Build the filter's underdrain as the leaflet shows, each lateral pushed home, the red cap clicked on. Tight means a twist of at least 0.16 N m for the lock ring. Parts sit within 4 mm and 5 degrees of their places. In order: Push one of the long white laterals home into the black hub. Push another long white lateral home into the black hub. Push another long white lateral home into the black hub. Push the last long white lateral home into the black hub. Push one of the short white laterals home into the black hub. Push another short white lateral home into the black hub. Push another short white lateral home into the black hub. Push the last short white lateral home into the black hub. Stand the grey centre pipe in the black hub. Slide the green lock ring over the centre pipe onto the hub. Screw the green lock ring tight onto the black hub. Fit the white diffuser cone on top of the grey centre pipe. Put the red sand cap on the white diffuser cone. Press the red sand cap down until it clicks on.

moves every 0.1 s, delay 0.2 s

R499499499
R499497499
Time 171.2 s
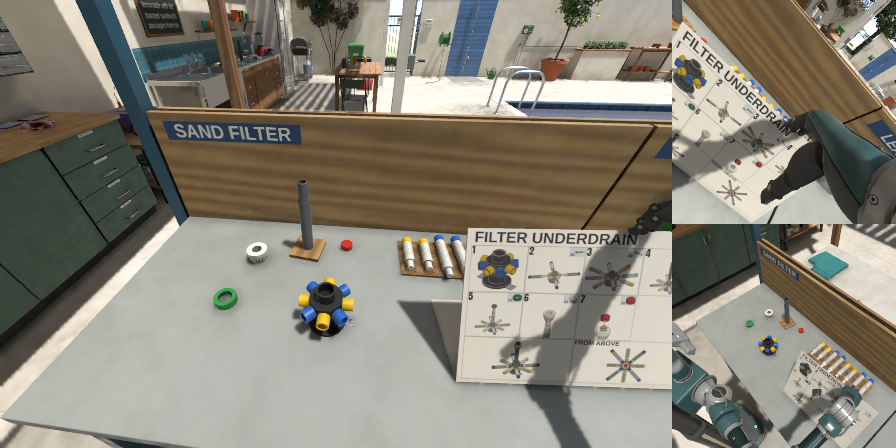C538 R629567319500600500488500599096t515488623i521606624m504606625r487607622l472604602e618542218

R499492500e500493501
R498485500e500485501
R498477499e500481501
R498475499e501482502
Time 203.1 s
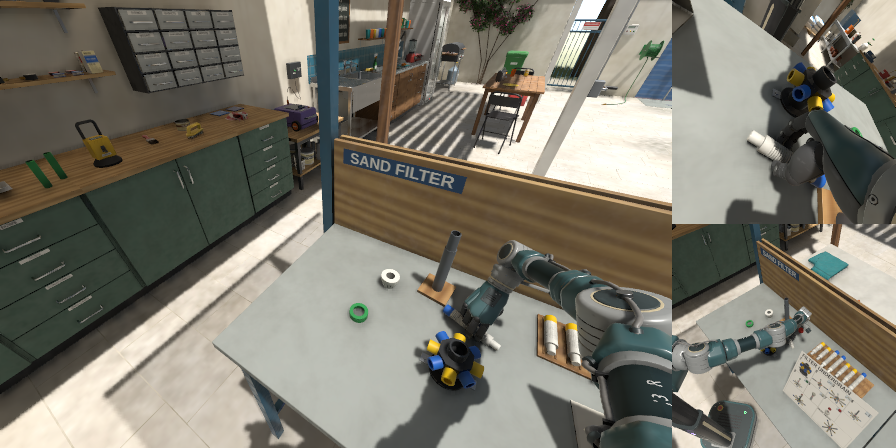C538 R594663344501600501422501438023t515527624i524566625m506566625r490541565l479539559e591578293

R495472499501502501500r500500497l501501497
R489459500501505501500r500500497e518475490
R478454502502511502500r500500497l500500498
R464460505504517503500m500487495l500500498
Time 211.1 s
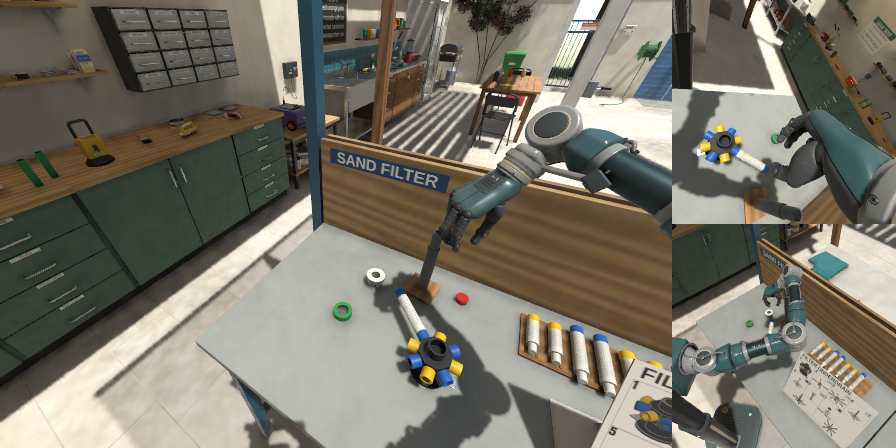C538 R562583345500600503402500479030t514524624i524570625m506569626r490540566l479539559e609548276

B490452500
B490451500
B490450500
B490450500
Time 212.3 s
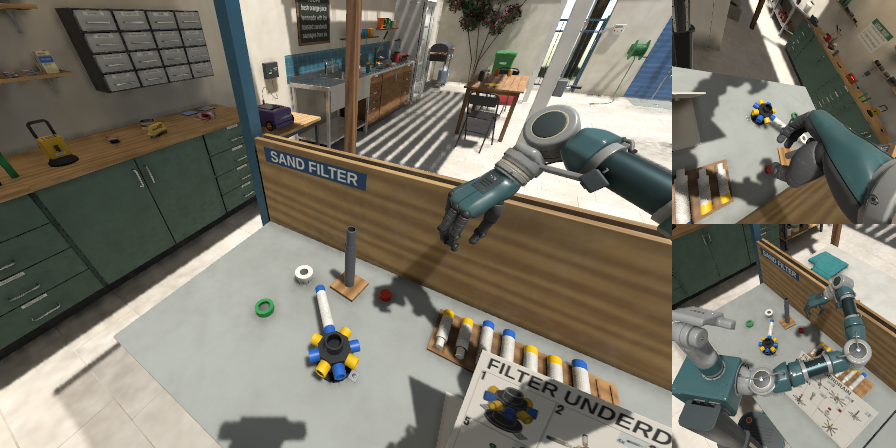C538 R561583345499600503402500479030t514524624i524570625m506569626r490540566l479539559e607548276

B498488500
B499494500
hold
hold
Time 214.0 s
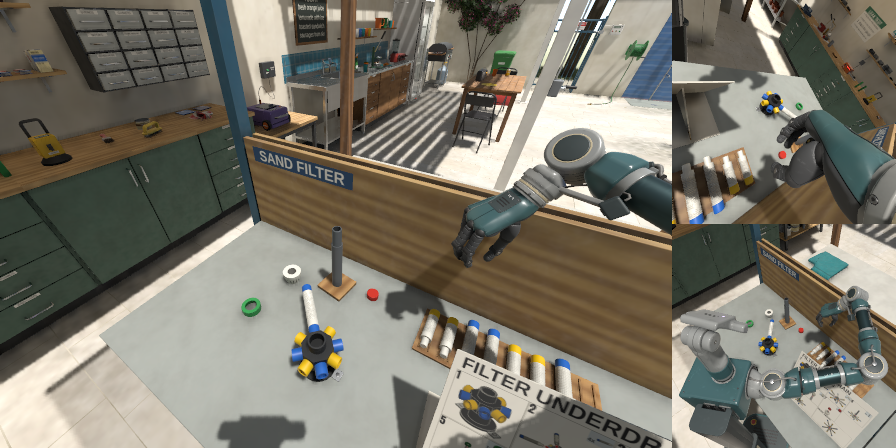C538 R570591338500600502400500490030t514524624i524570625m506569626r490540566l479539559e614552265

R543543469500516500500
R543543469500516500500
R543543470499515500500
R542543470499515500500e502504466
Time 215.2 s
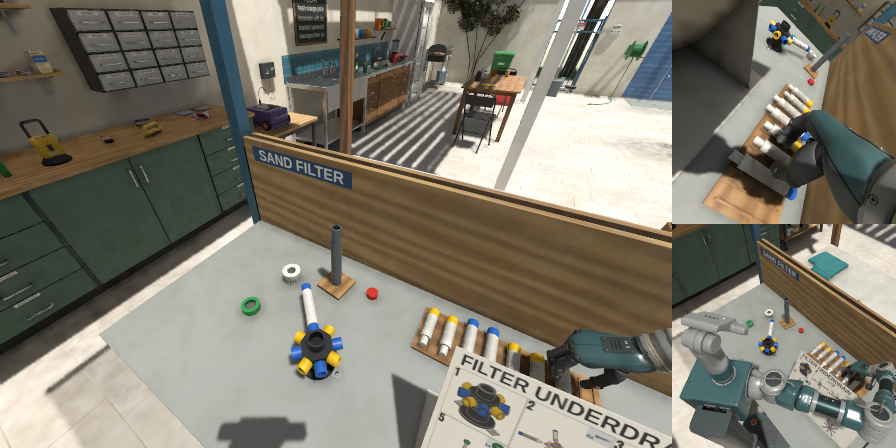C538 R619644304500600500413499550030t514524624i524570625m506569626r490540566l479539559e620557227

R500504498
R498500499500500500500
hold
hold
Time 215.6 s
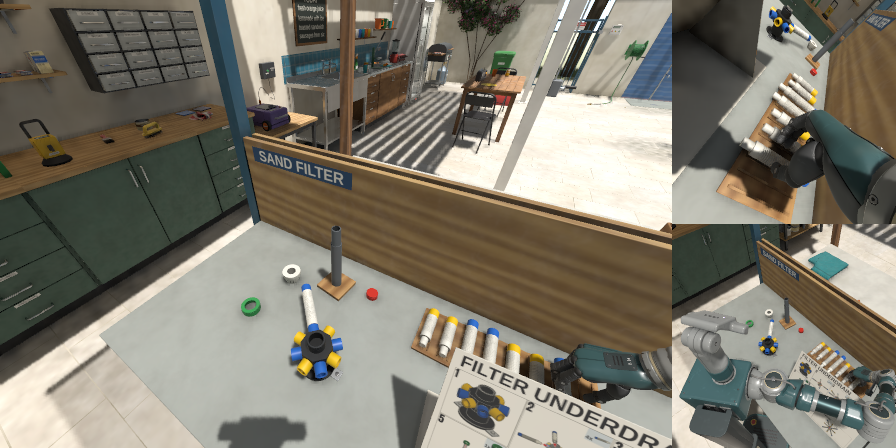C538 R622651302500600500415500553030t514524624i524570625m506569626r490540566l479539559e620559228

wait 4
R499498500
hold
R498498500
hold
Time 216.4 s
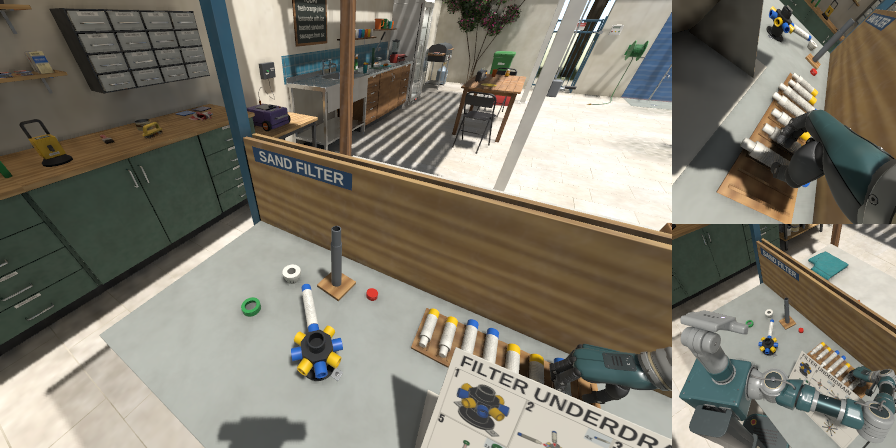C538 R622651302500600500415500553030t514524624i524570625m506569626r490540566l479539559e620559228

hold
hold
R499507499
R500515499
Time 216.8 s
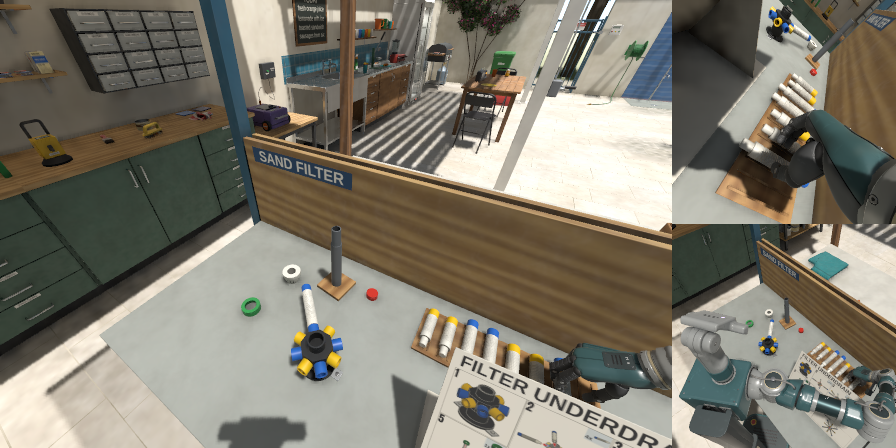C538 R622651303500600500415500553030t514524624i524570625m506569626r490540566l479539559e620559228

R500519499
R499518500
R499515499
R499510499
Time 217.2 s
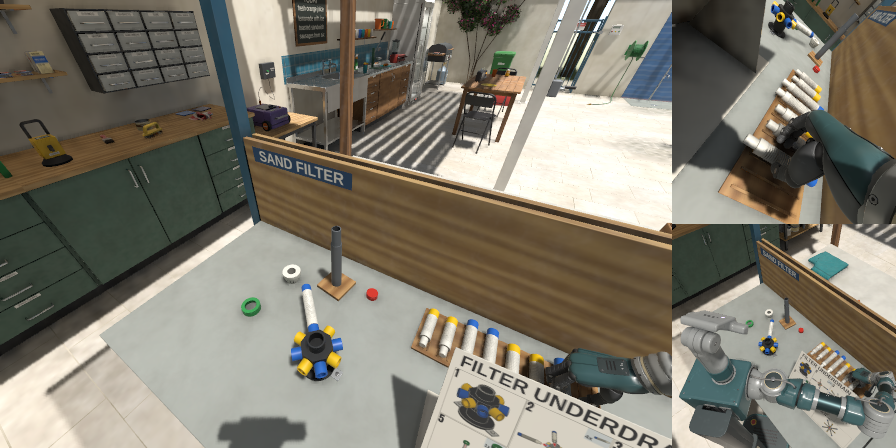C538 R622657302500600500415500553030t514524624i524570625m506569626r490540566l479539559e620559232

R499505499
Rm500502500
Rm500503500
Rm500504501
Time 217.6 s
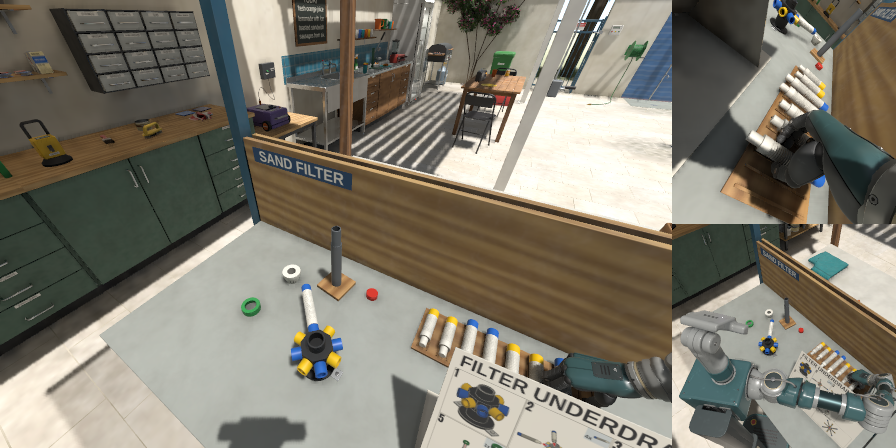C538 R622661303500600500415500553029t514524624i524570625m506567625r490540566l479539559e620560236

Rm500505501
hold
Rm500505501
Rt501505500i500495500m500502501
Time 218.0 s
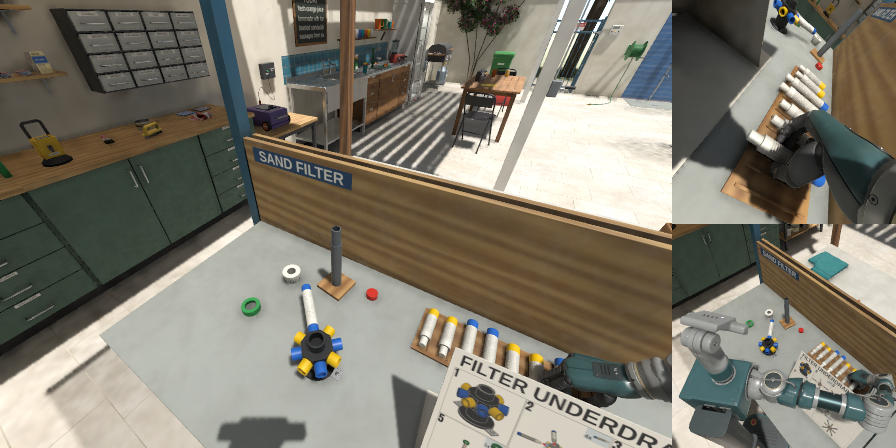C538 R622661303500600501415500553029t514524624i524570625m506567625r490540566l479539559e620560236

hold
Ri500494500
Ri500497499m500499500
Rt501514496i499493497m500495498r500500498l500500498
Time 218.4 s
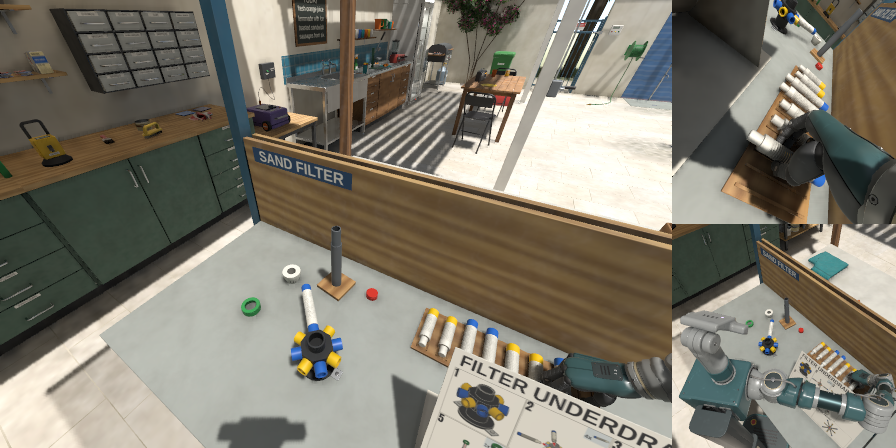C538 R622661303500600501415500553025t515527624i524567626m506567625r490540566l479539559e620560236

Rt502524492i498488496m500491497r500500497
R497495499t503528490i498486496m500489496r500500497l501500497
R496485499r500500497
R494469501500498500500m499488495r500500497l501501498
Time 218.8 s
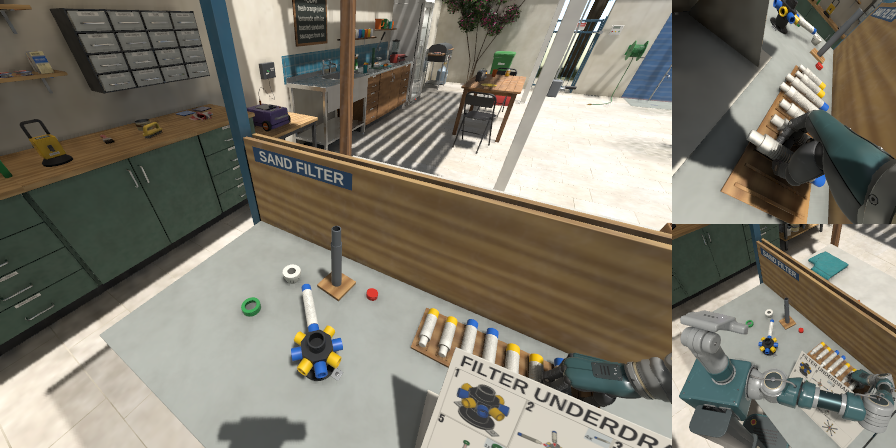C538 R622661303500600500415500553022t515529624i524566625m506566624r490540564l478539558e620560236

R490451503500496499500i498485495r500500497l501501498
R482440506500493499500r500500497l500500498
R472438510500490498500l500500498
R460443515500485498500m500488496r500501497l500500498
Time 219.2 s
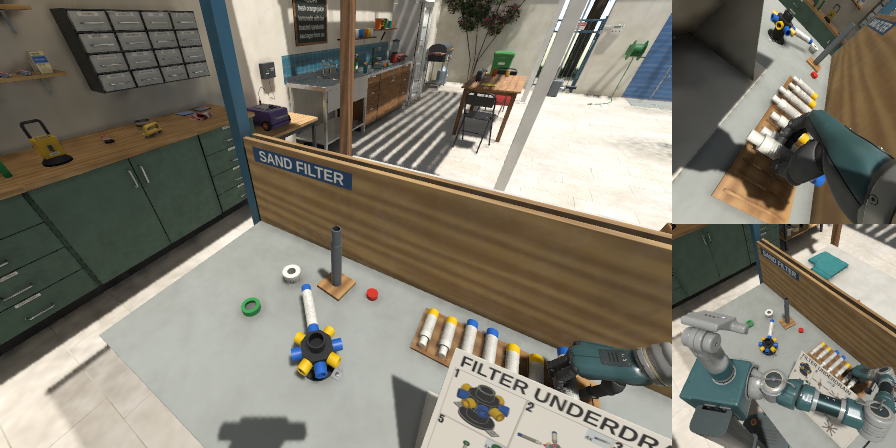C538 R619647304501600500413500550022t515529624i524566625m506566624r490540560l479540555e620559228

R450452519501481498500
R442463522501477498500t503527490i498486496l500501498
R437472522501475497500
R433480520502474497500r499501499
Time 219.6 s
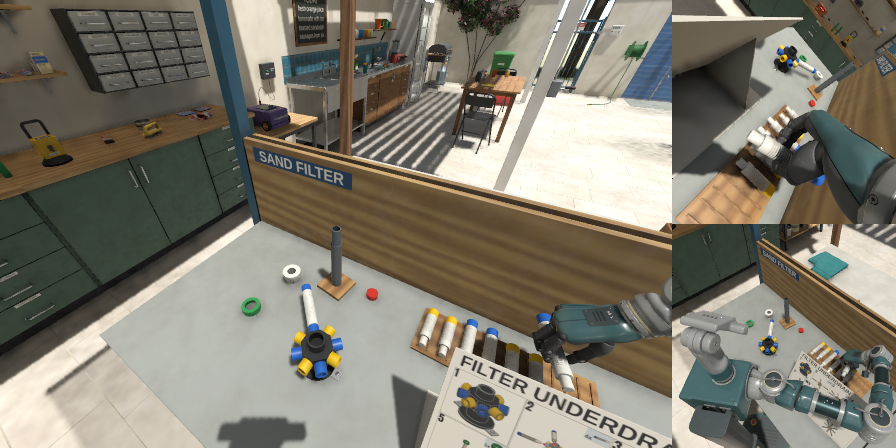C538 R603625311504600502405503530022t515529624i524565625m507566625r490541557l479540552e620557226

R431487518502473498500
R430493516502473498500
R429497514503472498500m499488495r500502499l500501500
R428499511504472498500
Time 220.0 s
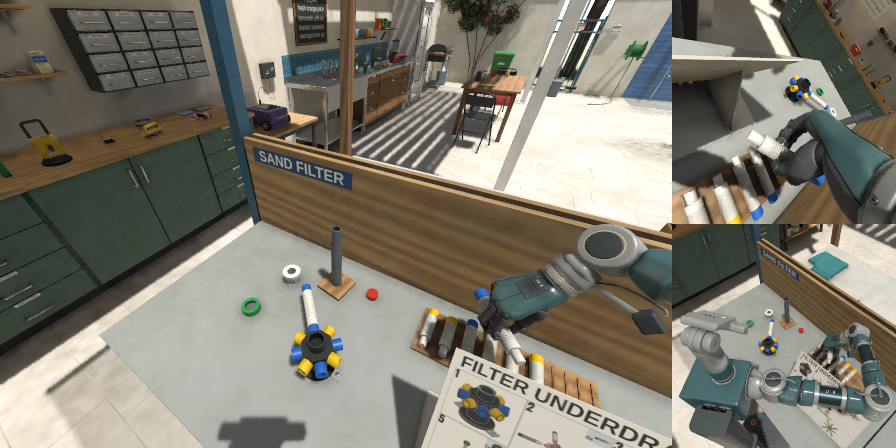C538 R577618319506600506400507493022t515529624i524565625m507566625r490542556l478541551e620557242

R428499509504472499500
R428499507504473499500
R429499505504472499500
R429499503504472500500
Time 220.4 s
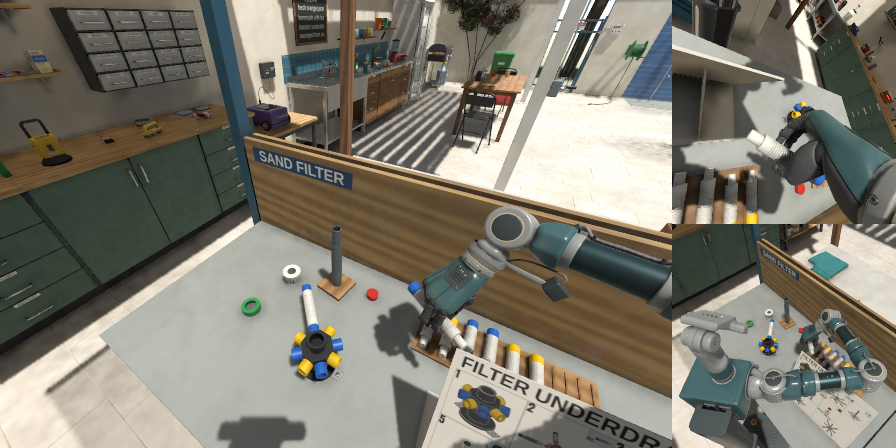C538 R548617325506599513411511456022t515529624i524565625m507566625r490543556l478542551e614558265

R429500501504472500500
R428500498504472500500
R428500496504472500500
R429502494504472501500e441479545
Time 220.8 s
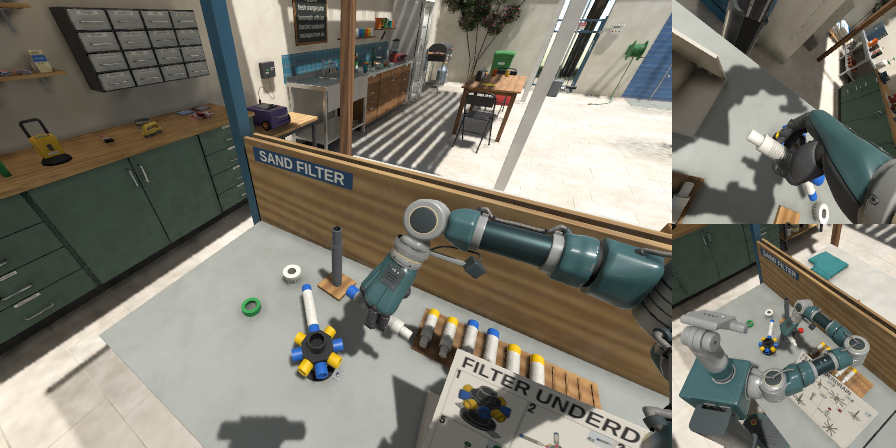C538 R520617327501598519435515425022t515529624i524565625m507566625r490543556l478542551e600560289

R429505493504473502500e437478539
R431509492504473502500e435490532
R432517488503473502500e434512525
R435523488503475502500e433514519
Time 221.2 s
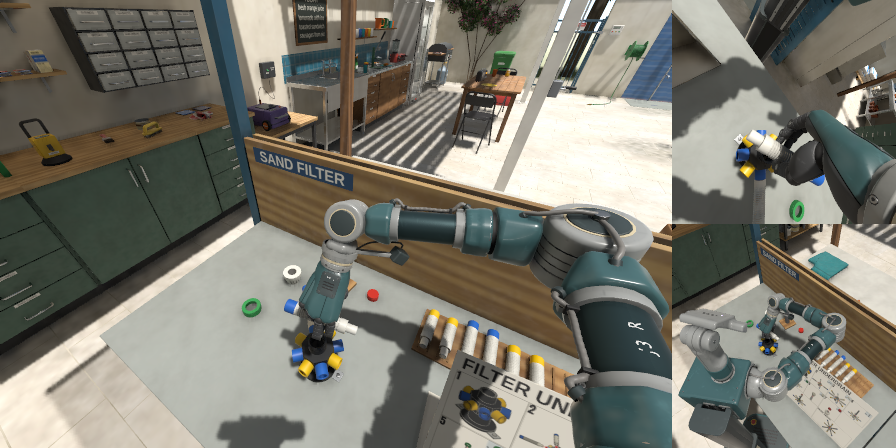C538 R491619326491597523468519407022t515529624i524565625m507566625r490543556l478542551e576556308

R440532487503477503500
R449540488503480503500
R464546490502485502500
R478544493501491501500e472525497
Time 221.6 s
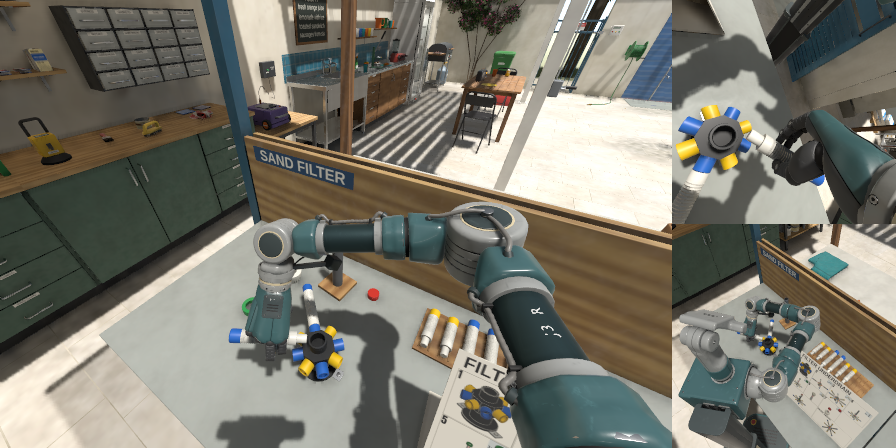C538 R465630322481596522501522403022t515529624i524565625m507566625r490543556l478542551e550560316

R490535496e484518497
R496522498501499501500
R499511499
hold
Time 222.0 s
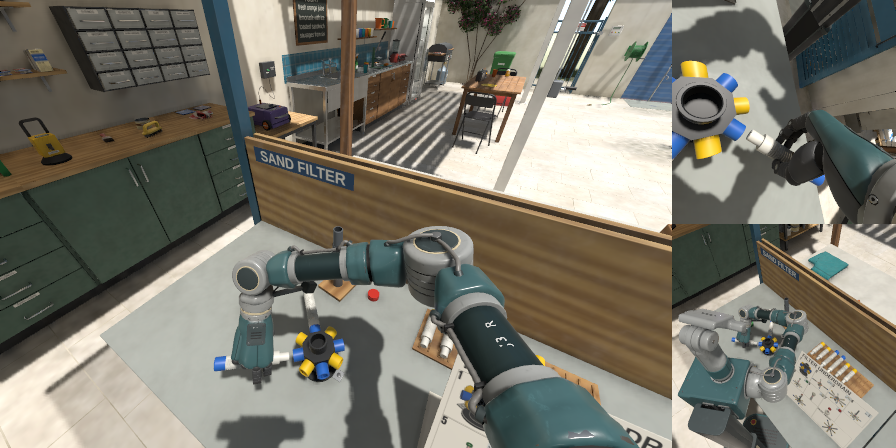C538 R457646320478595520512523403022t515529624i524565625m507566625r490543556l478542551e537571316

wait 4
Rt504527490
hold
hold
hold
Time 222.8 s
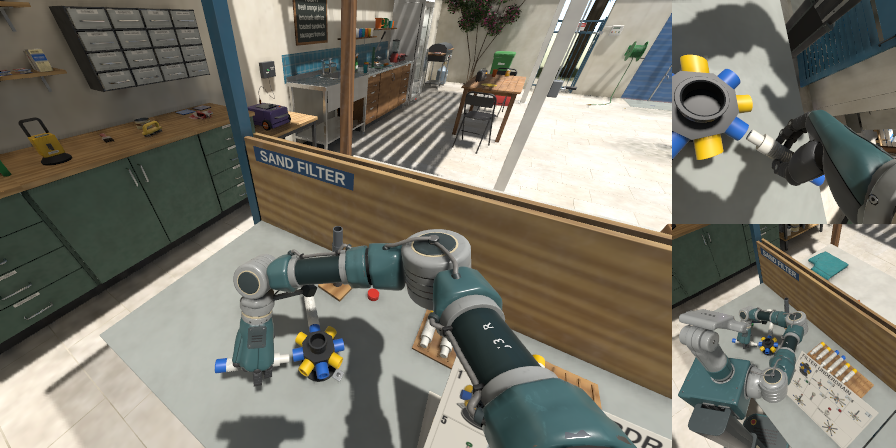C538 R457648320477595521512524404022t515529624i524565625m507566625r490543556l478542551e536572316

hold
R500501499
hold
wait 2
R501499500500501501500
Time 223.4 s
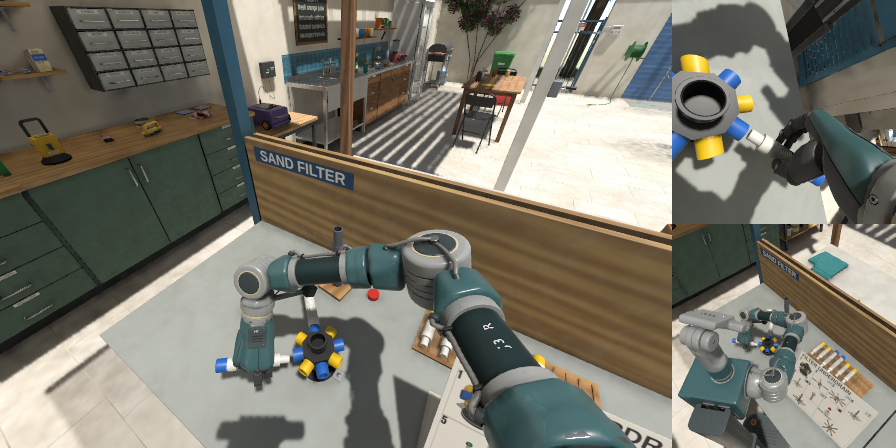C538 R457648320477595521512524404022t515529624i524566625m507566625r490543556l478542551e536573316

R503499502499501503500
R504500502
R504500501
R503500500
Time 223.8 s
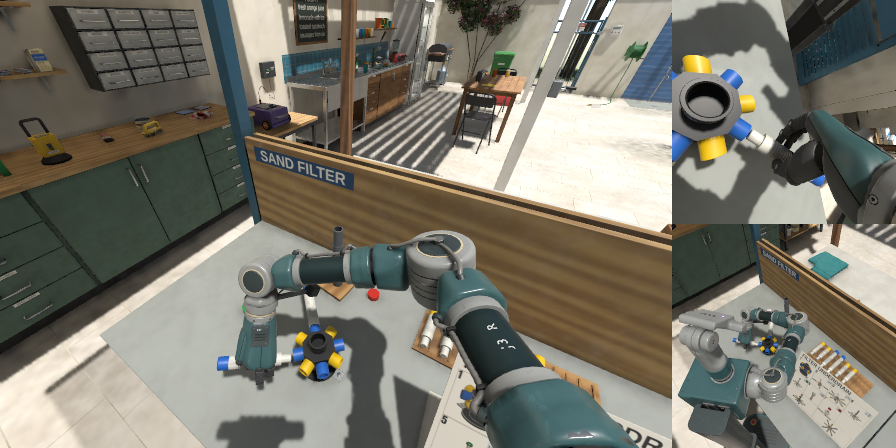C538 R458648321475595520510523403022t515529624i524566625m507566625r490543556l478542551e538573316

R502499500
R501498500
R500497500
R500499499501499497500
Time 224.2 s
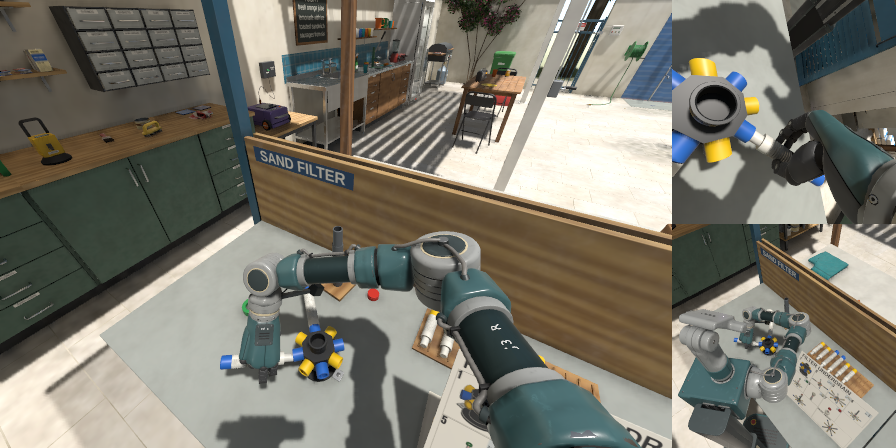C538 R459648322475595520511523403022t515529624i524566625m507566625r490543556l478542551e539573316

R500502498502499493500
R502505498503498489500
R504507498503497487500
R508506500503498489500
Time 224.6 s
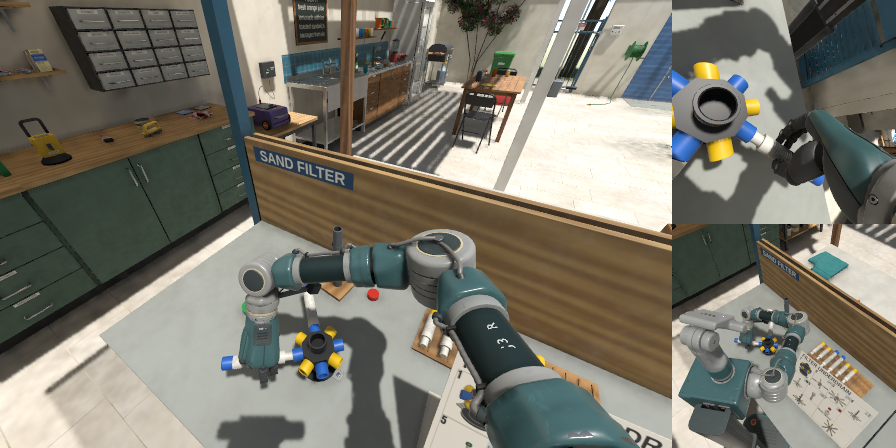C538 R459648322480596521513524404022t515529624i524565625m507566625r490543556l478542551e537572316

R510503501502499493500
R510501501e502496501
R506500500
hold
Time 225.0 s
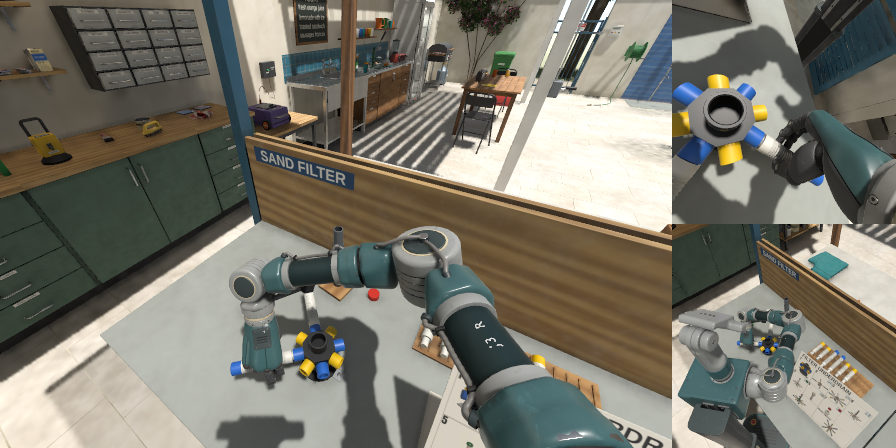C538 R464650322492597524519525405022t515529624i524565625m507566625r490543556l478542551e533571316

hold
R503501499
hold
R504500500
Rt506527490
hold
